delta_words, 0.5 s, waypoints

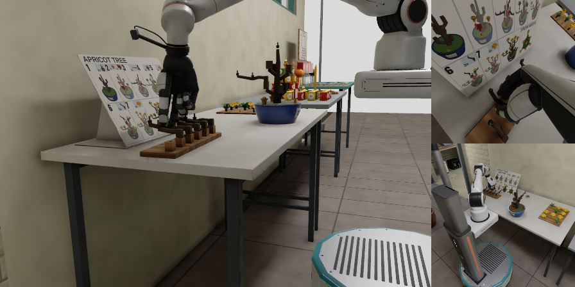R -148 135 1042, -15 91 -38, 4 39 92, 23, tips 21 44 176, 34 90 178, 8 88 178, -14 57 94, -31 55 85. Base. Camera 945, 0 19 98, 100 2 0

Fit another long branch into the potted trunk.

R left 1 down 7 near 3 tipaway 0 close 13t500506500i500492500m500492500r500500500l500500500 B500499500
